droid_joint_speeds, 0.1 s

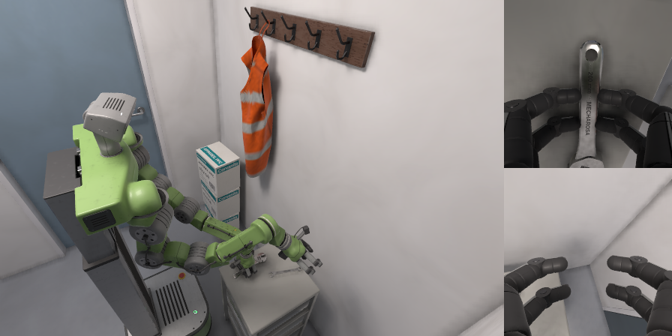R joints 33 -12 78 71 146 108 -149, 548 -500 1002, 63 -39 -67, -26 -92 30, 42, tips 18 -29 130, 18 29 131, -18 29 131, -18 -29 131. L joints -51 35 12 34 30 -98 -1, 424 -220 614, 0 0 -100, -15 99 0, 16, tips 18 17 130, 18 -15 129, -18 -15 130, -18 16 130. Torso joints 589. Camera 83 -819 1824, 41 67 -62, 87 -50 2

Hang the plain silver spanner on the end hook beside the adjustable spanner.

[0.00, -0.01, 0.01, 0.01, 0.00, 0.00, 0.00, 0.66, 0.000, 0.000, 0.000, 0.000, 0.000, 0.000, 0.000, 0.000, 0.000, 0.000, 0.000, 0.000, 0.01, -0.29, 0.42, 0.25, 0.23, -0.51, 0.22, 0.99, 0.000, 0.000, 0.000, 0.000, 0.000, 0.000, 0.000, 0.000, 0.000, 0.000, 0.000, 0.000, 0.000]
